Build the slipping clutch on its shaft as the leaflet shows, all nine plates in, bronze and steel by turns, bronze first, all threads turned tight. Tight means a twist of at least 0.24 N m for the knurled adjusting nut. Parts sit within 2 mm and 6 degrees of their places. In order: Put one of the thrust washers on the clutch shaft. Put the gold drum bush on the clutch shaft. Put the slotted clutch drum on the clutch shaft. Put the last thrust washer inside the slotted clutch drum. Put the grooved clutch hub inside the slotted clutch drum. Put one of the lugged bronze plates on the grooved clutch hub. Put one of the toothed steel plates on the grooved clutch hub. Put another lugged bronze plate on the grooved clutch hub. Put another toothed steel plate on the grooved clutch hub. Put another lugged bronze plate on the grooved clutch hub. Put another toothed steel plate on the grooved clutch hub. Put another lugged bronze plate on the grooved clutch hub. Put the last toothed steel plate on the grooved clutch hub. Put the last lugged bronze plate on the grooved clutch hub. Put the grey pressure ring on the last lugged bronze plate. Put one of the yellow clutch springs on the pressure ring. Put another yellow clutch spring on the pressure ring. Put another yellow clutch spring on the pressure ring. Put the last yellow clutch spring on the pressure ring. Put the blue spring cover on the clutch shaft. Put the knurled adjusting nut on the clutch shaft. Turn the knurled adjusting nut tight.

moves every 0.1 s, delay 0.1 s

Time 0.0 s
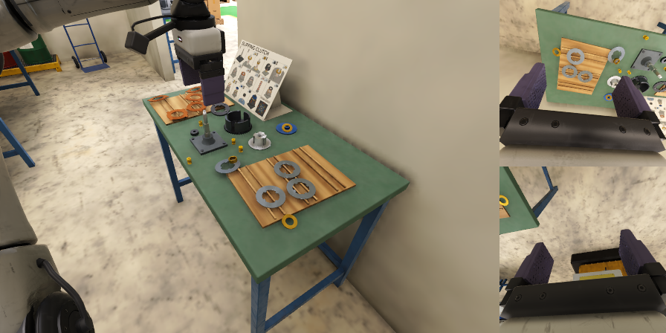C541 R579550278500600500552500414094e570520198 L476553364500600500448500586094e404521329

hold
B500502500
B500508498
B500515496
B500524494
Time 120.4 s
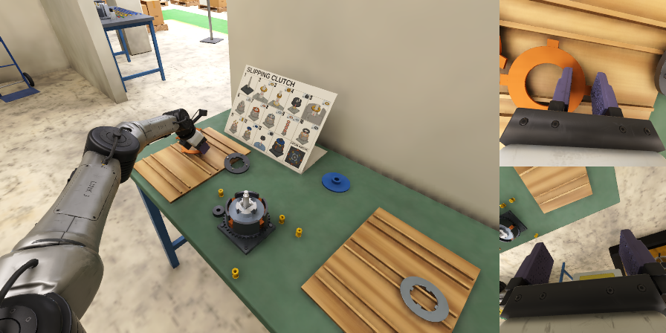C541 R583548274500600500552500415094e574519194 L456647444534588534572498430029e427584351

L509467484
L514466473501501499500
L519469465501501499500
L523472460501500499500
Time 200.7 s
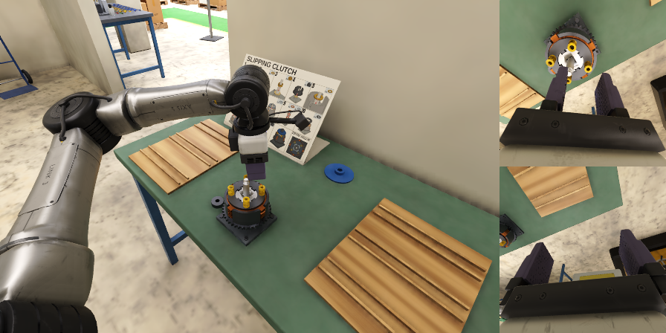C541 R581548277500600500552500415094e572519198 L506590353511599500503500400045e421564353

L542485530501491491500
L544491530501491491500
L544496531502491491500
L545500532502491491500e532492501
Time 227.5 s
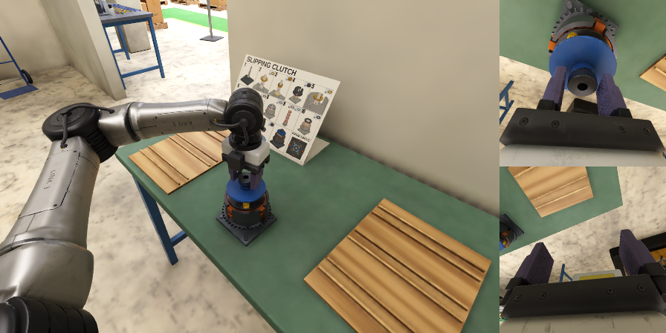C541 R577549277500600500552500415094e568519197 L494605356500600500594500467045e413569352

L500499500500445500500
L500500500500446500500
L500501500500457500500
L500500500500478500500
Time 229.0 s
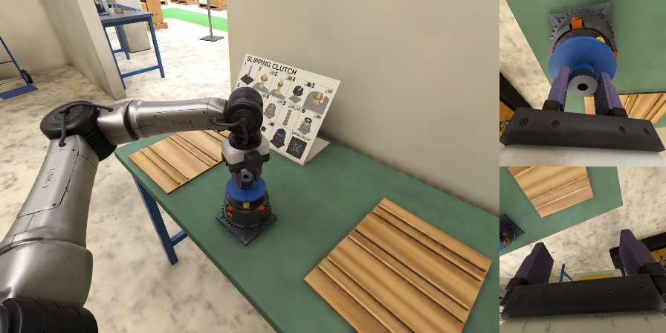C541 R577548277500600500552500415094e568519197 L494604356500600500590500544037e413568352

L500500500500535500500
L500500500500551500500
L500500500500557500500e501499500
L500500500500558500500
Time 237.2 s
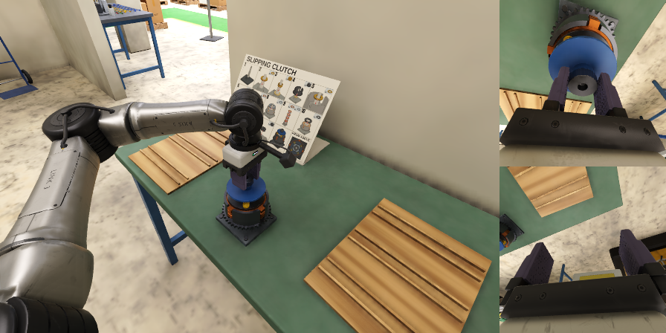C541 R577548277500600500552500415094e568519197 L494605356500600500422500437037e413569352

L500500500500559500500
L500500500500554500500
L500500500500535500500
hold
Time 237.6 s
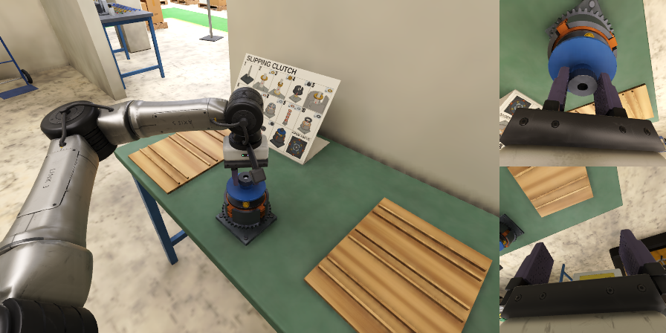C541 R577548277500600500552500415094e568519197 L494605356500600500400500500037e413568352

hold
L500500500500500500500
L500500500500500500510
L500500500500500500508
hold
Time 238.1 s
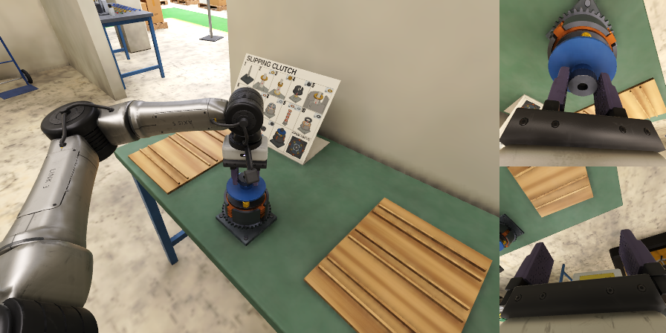C541 R577548277500600500552500415094e568519197 L494605356500600500400500505043e413568352

hold
L500500500500497500500
L500500500500479500500
L500500500500458500500
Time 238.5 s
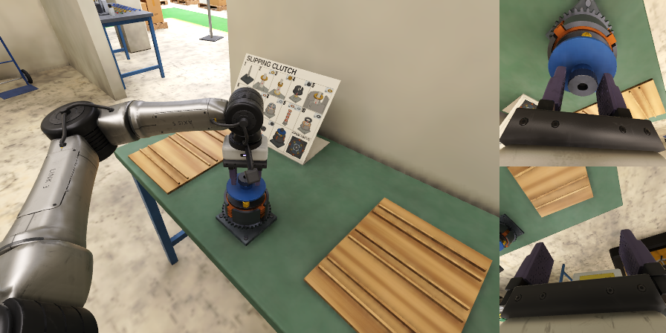C541 R577548277500600500552500415094e568519197 L494605356500600500400500494045e413568352

L500500500500447500500
L500500500500446500500
L500500500500446500500e500498500
L500500500500445500500
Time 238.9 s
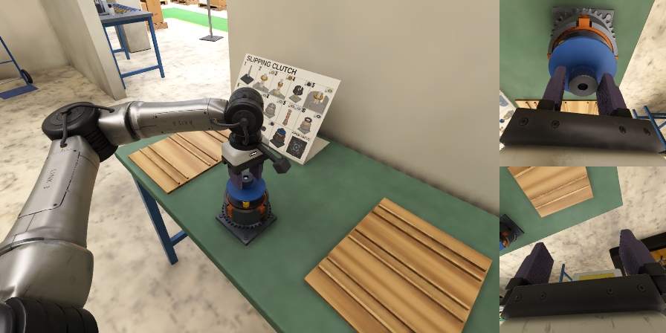C541 R577548277500600500552500415094e568519197 L494605356499600500425500433045e413569352

L500500500500445499500
L500501500500446500500
L500500500500446500500
L500500500500445500500e500496499
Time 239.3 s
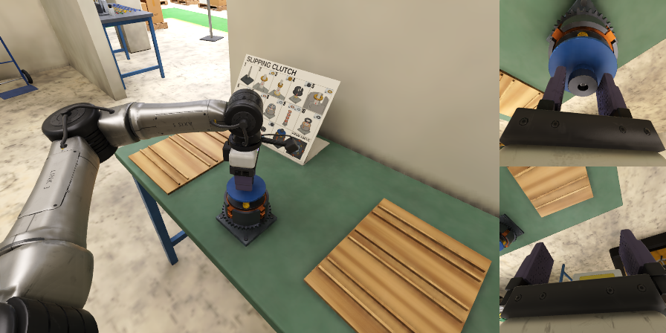C541 R577548277500600500552500415094e568519197 L494605356500600500494500400045e413569352

L500500500500445500500
L500499500500445500500
L500500500500446500500
L500500500500446500500
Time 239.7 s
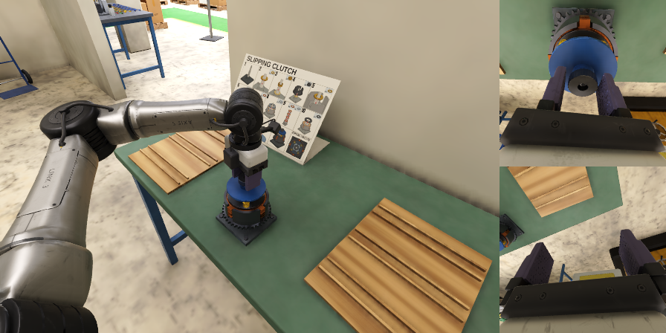C541 R577548277500600500552500415094e568519197 L494605356500600500567500426045e413568351

L500500500500445500500
L500500500500445500500
L500500500500446500500
L500500500500446500500e501498500
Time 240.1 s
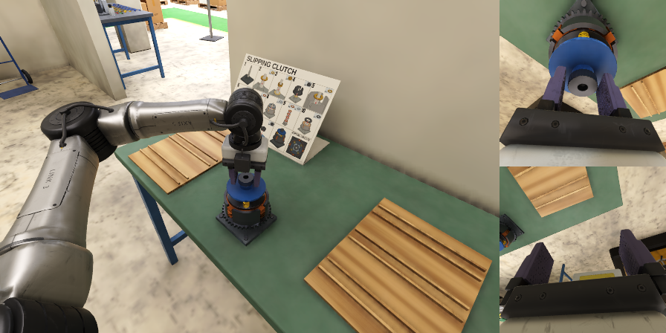C541 R577548277500600500552500415094e568519197 L494605356500600500600500495045e413569352

L500500500500446500500
L500500500500449500500
L500500500500467500500
hold
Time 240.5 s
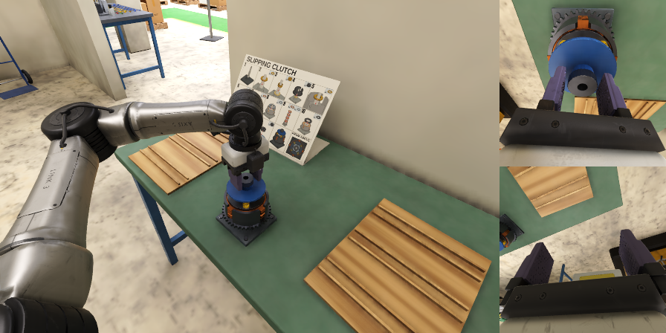C541 R577548277500600500552500415094e568519197 L494605356500600500578500563045e413569352

L500500500500498500500
L500500500500500500460
L500500500500500500460
L500500500500500500460
hold
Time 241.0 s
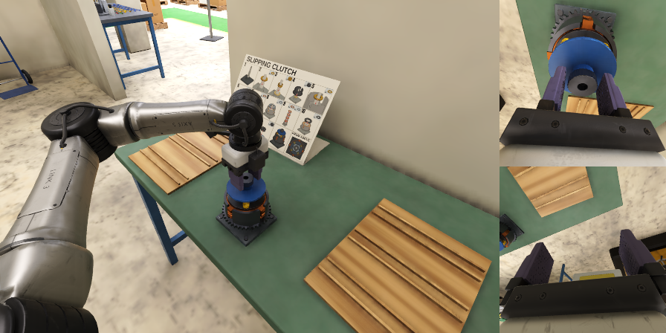C541 R577548277500600500552500415094e568519197 L494605356500600500574500567041e413569352

L500500500500500500462
hold
L500500500500504500500
L500500500500523500500
L500500500500545500500e500496499
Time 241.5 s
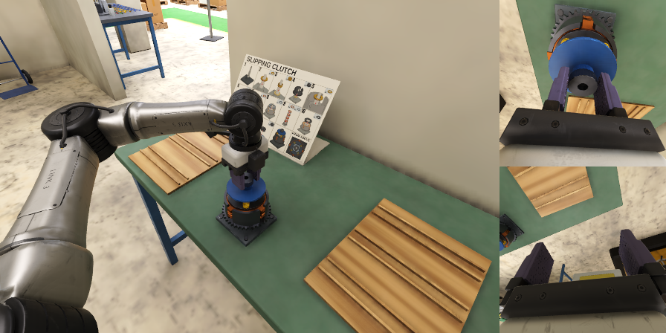C541 R577548277500600500552500415094e568519197 L494605356500600500578500563037e413569352

L500500500500556500500
L500500500500558500500
L500500500500558500500
L500500500500558500500
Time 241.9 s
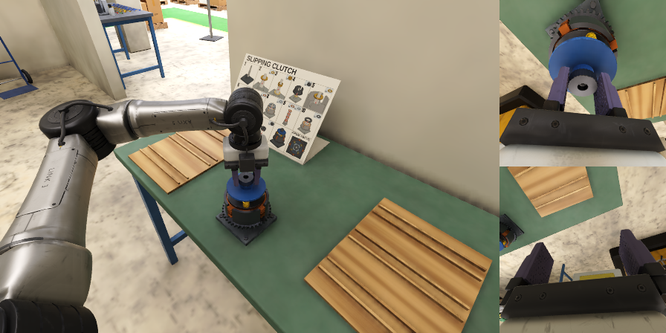C541 R577548277500600500552500415094e568519197 L494605356500600500600500500037e413568351

L500500500500557500500
L500500500500558500500
L500500500500558500500
L500500500500558500500e501499500
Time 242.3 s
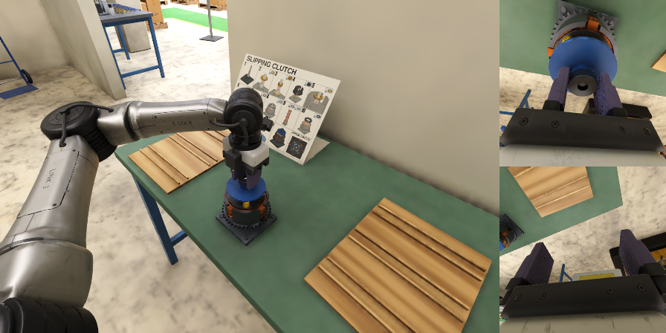C541 R577548277500600500552500415094e568519197 L494605356500600500567500426037e413569352

L500500500500558500500
L500500500500558500500
L500500500500558500500
L500500500500558500500e501499500
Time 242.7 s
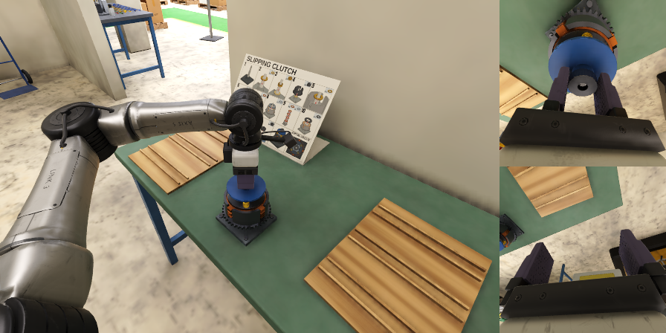C541 R577548277500600500552500415094e568519197 L494605356500600500480500402037e413569352

L500500500500558500500
L500500500500558500500
L500500500500558500500
L500500500500558500500e499497499
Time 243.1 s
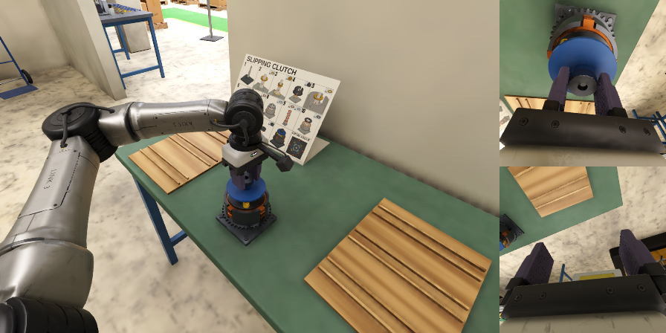C541 R577548277500600500552500415094e568519197 L494605356500600500414500449037e413569352

L500500500500558499500
L500500500500558499500
L500500500500558500500
L500500500500558500500
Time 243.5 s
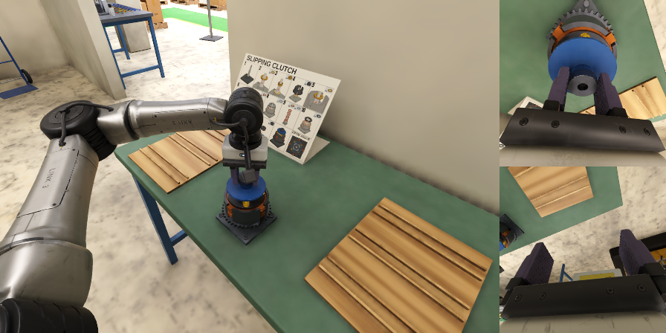C541 R577547277500600500552500415094e568519197 L494605356500600500402500519037e413568352

L500500500500558500500
L500500500500554500500
L500500500500535500500
hold
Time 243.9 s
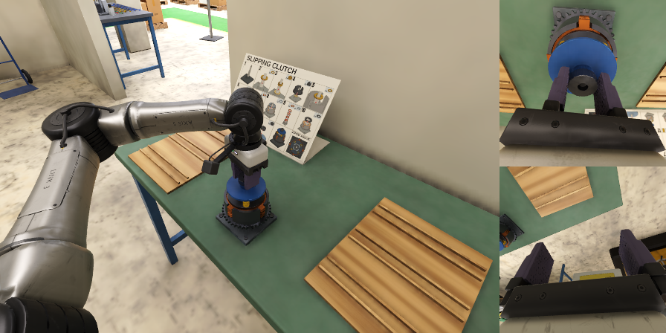C541 R577547277500600500552500415094e568519197 L494605356500600500446500584037e413569352

hold
hold
L500500500500500500510
L500500500500500500508
hold
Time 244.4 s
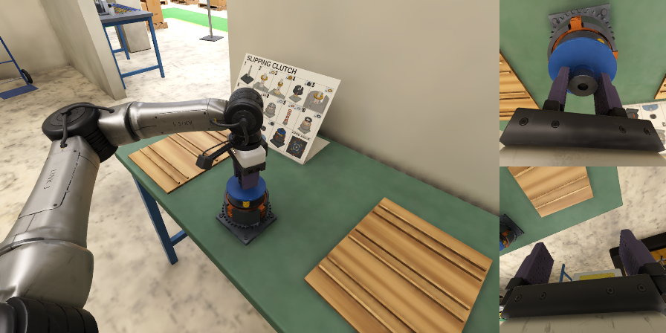C541 R577547277500600500552500415094e568519197 L494605356500600500457500590038e413569352

hold
hold
hold
L500500500500488500500e500497500
L500500500500468500500
